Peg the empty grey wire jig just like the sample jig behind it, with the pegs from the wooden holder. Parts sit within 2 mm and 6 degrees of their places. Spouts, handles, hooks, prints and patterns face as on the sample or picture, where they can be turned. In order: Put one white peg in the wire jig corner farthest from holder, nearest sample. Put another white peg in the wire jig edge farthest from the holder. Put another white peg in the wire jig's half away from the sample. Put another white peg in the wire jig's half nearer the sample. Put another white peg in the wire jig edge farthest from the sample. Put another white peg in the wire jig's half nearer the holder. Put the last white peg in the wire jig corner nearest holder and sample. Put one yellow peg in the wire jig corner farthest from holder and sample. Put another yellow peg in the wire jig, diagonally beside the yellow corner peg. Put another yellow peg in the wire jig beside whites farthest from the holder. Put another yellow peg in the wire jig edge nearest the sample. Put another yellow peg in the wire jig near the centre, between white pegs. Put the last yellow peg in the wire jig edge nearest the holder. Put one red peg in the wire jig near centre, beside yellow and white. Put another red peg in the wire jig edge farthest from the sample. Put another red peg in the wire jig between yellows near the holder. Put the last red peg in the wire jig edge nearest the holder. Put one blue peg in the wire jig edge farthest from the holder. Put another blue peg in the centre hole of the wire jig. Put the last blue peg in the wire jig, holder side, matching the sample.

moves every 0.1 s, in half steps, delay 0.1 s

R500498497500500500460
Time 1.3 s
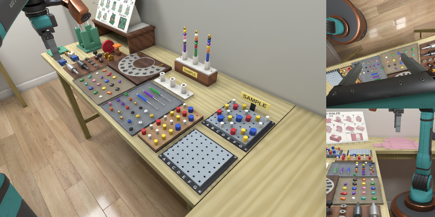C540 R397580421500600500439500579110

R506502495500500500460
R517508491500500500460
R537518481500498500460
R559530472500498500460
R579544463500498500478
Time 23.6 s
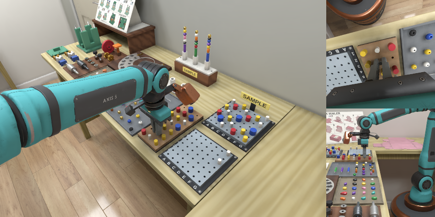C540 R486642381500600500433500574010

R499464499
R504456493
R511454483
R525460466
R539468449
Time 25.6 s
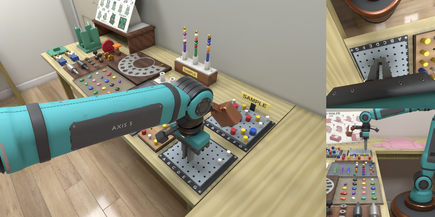C540 R512637349499600500433500574010

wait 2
R499500499
R499502499
R499506499
R497508500
R497510500
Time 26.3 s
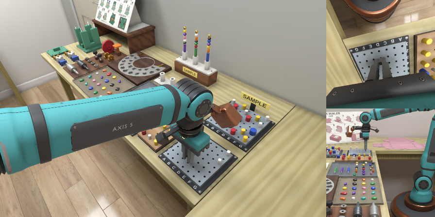C540 R512639349499600500433500574010

R499512499
R500512500
R500512500
R499508499
R499504499
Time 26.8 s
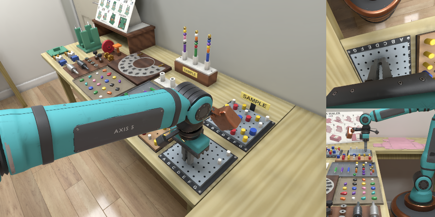C540 R512641349499600500433500574010

hold
hold
R499500499501500499511
hold
hold
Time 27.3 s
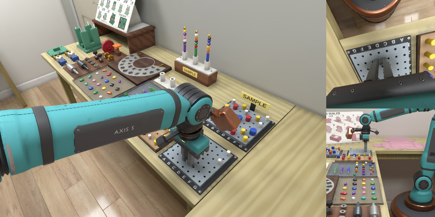C540 R512642349500600500433500574021

hold
R499496499
R499488499
R499478499
R499466499
R497460503
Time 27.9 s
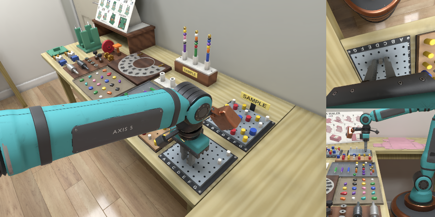C540 R512641349500600501433500574021

R495460514
R489466530
R482474556
R476480578
R470490599
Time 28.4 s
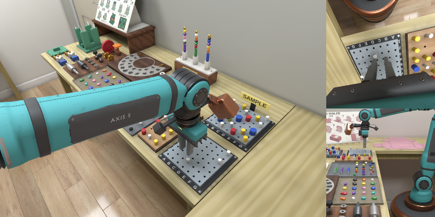C540 R510633355500600501433500574021

R466494612
R464498621
R464498621
R465498614
R468500601
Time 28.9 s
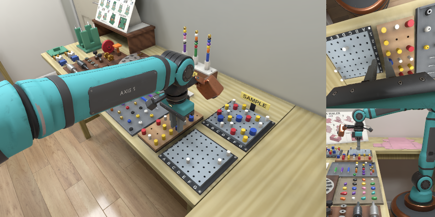C540 R504633379500600500433500574021

R476508578
R483518555
R490530529
R495534512
R499534501
